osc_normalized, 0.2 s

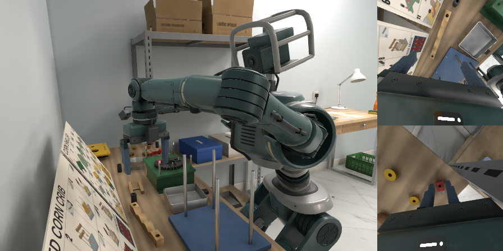R 442 -720 25, 17 -8 -98, -43 -90 1, 28. L 459 130 201, 0 -1 -100, -87 -50 0, 110. Base. Camera 455 783 455, -17 -96 -22, -98 18 -2

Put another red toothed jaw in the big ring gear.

[0.003, -0.001, -0.009, 0.002, 0.007, 0.000, 1.00, 0.000, 0.000, 0.000, 0.000, 0.000, 0.000, -1.00, 0.000, 0.000, 0.000]
